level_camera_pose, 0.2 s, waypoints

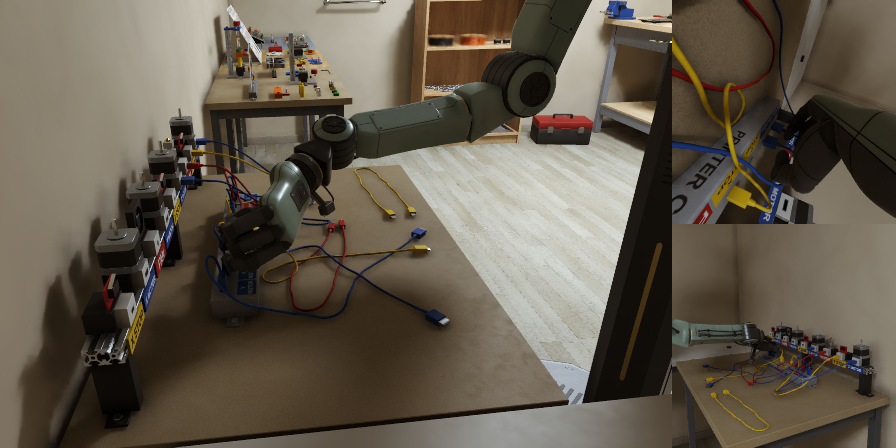R -172 365 667, -89 39 -23, 26 3 -96, 10, tips 22 36 128, 23 77 130, 8 53 89, -13 48 80. Base. Camera 434, 0 43 90, 100 1 0
R457591417411539477526503404010t500500500i500500500m500500500r500500500 B500500500

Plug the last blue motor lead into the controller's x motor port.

R457592417411539477526503404007t500503500i500497500r500499499
